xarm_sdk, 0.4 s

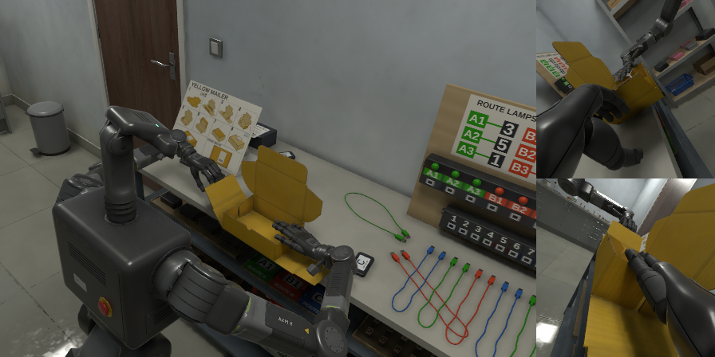R 501 -118 857, -4 58 -82, 21 80 56, 29, tips 55 104 75, 27 144 97, 4 154 102, -17 142 101, -40 122 85. L 523 270 918, -2 -52 -85, 1 85 -52, 55, tips 15 -12 124, 21 -81 126, 4 -81 125, -13 -83 122, -27 -85 109. Base. Camera -365 -675 1805, 67 51 -54, 64 -77 7
right.set_servo_cartesian([501.1, -118.1, 856.9, 145.7, -8.5, 171.4])
right.set_gripper_position(261)
right.move_thumb(54.7, 104.1, 74.9)
right.move_index(26.9, 143.6, 96.8)
right.move_middle(4.4, 153.5, 102.1)
right.move_ring(-17.0, 142.0, 101.3)
right.move_little(-39.7, 122.4, 85.4)
left.set_servo_cartesian([523.1, 269.6, 917.7, -148.4, -0.7, 178.9])
left.set_gripper_position(485)
left.move_thumb(15.0, -11.7, 124.3)
left.move_index(21.2, -81.5, 125.5)
left.move_middle(4.1, -81.5, 125.3)
left.move_ring(-12.7, -82.9, 121.8)
left.move_little(-27.0, -84.9, 109.2)
base.move(0.0, 0.0, 0.0)

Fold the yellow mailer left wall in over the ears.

right.set_servo_cartesian([500.6, -118.1, 852.0, 146.2, -9.4, 171.2])
right.set_gripper_position(265)
right.move_thumb(55.7, 103.1, 74.9)
right.move_index(27.0, 143.7, 96.7)
right.move_middle(4.4, 153.5, 102.2)
right.move_ring(-17.0, 141.0, 101.3)
right.move_little(-40.2, 120.0, 88.1)
left.set_servo_cartesian([523.0, 269.1, 917.3, -148.5, -0.6, 179.0])
left.set_gripper_position(484)
left.move_thumb(14.8, -11.3, 124.8)
left.move_index(21.1, -81.2, 125.5)
left.move_middle(4.0, -81.2, 125.8)
left.move_ring(-12.8, -83.1, 121.8)
left.move_little(-27.1, -84.9, 109.2)
base.move(0.0, 0.1, 0.0)
